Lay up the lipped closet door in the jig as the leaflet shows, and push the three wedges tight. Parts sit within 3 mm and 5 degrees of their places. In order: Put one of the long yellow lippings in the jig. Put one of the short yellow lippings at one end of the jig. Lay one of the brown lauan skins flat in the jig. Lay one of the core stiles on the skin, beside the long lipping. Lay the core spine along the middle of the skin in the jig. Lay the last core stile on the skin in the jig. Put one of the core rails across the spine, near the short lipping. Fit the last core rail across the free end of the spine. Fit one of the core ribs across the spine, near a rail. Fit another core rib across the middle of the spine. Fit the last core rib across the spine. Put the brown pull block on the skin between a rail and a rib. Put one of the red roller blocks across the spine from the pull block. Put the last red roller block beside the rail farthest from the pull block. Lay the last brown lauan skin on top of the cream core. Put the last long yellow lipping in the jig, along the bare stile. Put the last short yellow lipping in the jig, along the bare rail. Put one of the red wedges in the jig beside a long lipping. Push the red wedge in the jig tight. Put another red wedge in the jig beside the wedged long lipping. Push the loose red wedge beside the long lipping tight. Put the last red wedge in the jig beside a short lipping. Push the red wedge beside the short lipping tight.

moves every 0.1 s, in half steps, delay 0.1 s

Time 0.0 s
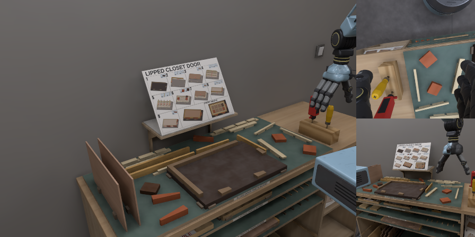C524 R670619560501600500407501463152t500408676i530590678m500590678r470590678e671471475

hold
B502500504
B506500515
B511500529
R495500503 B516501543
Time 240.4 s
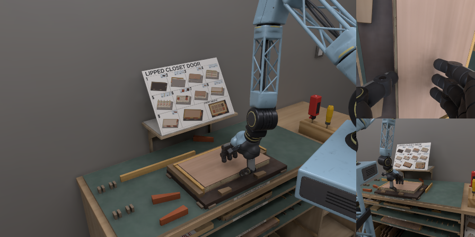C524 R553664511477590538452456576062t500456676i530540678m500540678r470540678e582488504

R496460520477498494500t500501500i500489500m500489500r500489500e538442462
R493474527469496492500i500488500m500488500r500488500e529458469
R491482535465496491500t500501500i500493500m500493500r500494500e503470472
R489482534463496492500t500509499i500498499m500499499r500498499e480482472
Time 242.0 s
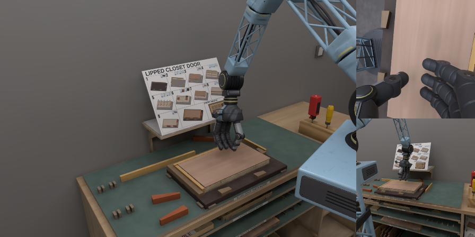C524 R549651528496596471443522579023t500475675i530521678m500521678r470521678e583484501

R433504478511502499500i500502500r500502500
R426506476511502499500
R414508472513502500500
R405510469515504499500
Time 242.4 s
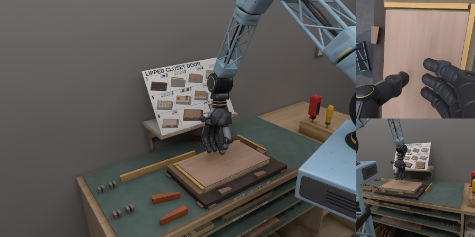C524 R534652524496598479444516581023t500476675i530522678m500522678r470522678e574484496

R405508469515504499500
R414508472515502501500
R414508472515502501500
R409508470515502499500
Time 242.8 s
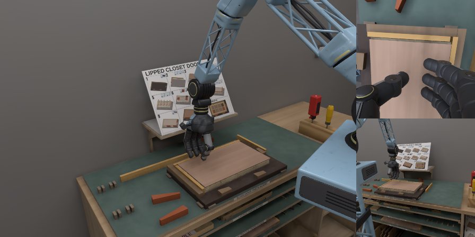C524 R517654518496599488446508584023t500476676i530522678m500522678r470522678e560485486

R408508468515502499500
R415508470515502499500
R416510474515504501500
R411514475515504501500
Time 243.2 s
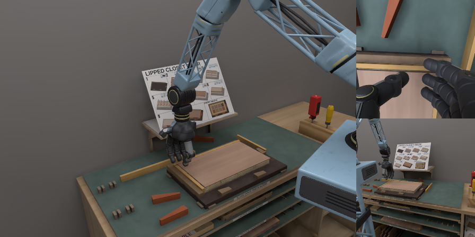C524 R496656512497600499447499585023t500476676i530522678m500522678r470522678e544488473

R415518478513502500500
R422518487511502499500
R427518504509502499500
R425520522508500501500
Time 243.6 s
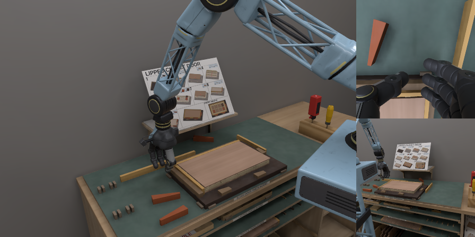C524 R478660509498600507449492586023t500476676i530522678m500522678r470522678e531495461

R429518542506500500500
R438516555
R448512563
R457510562
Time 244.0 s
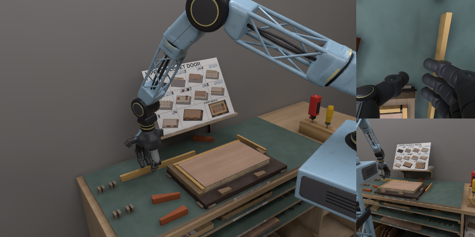C524 R465663516499599511450490586023t500476676i530522678m500522678r470522678e522506460

R464514553
R474518542
R486512525
R495504509
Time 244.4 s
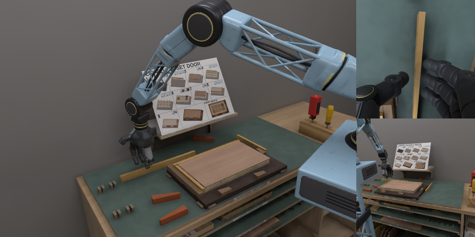C524 R457667528499599511450490586023t500476676i530522678m500522678r470522678e520517466

hold
hold
hold
R504518508
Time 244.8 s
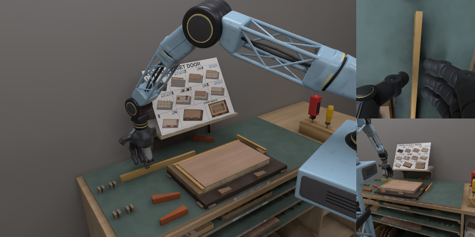C524 R456667529498599511450490586023t500476676i530522678m500522678r470522678e520518467

R506538513501502498500
R505548510
R501542504
R500522500
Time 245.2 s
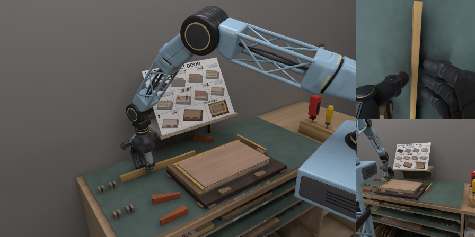C524 R457675531499599511450490586023t500476676i530522678m500522678r470522678e519523469

hold
hold
R502500501t500501500i500499500m500499500r500498500
Rt500504500i500496500m500496500r500495500
hold
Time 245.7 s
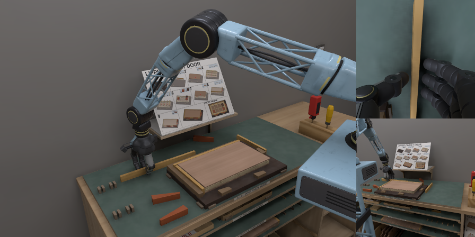C524 R457677531499599511450490586023t500476676i530522678m500522678r470522678e518525469

Rt500504500i500496500m500496500r500495500
Rt500504500i500496500m500496500r500495500
Rt500504500i500496500m500496500r500495500
Rt500504500i500496500m500496500r500495500
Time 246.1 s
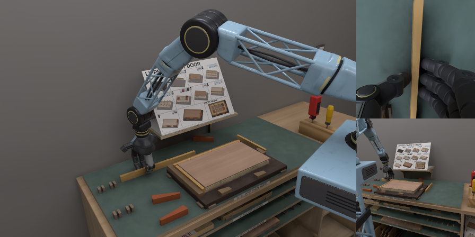C524 R457677531499599511450490586016t500479675i530518678m500518678r470517678e518525469

Rt500499500i500495500m500496500r500495500
Rm500496500r500500499
Ri500495500m500495500r500500499
Ri500495500m500495500
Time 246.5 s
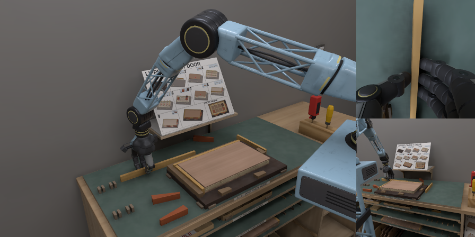C524 R457677531499599511450490586010t500480676i530513678m500514678r470513679e518525469

Rt500505498i500499499m500499499r500497499
Rt500515494i500495497m500495497r500492497
Rt500523490i500491495m500491495r500488496
Rt500523489i500489495m500489495r500488495
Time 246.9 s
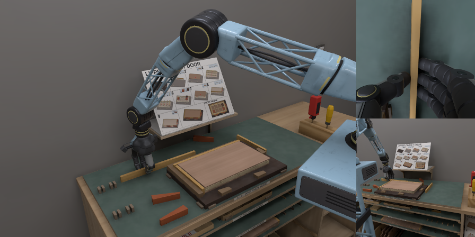C524 R457677531499599511450490586009t500479676i530511678m500512678r470513678e518525469

Rt500522490
Rr500488495
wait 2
R504472493499496502500
R511446487499488502500
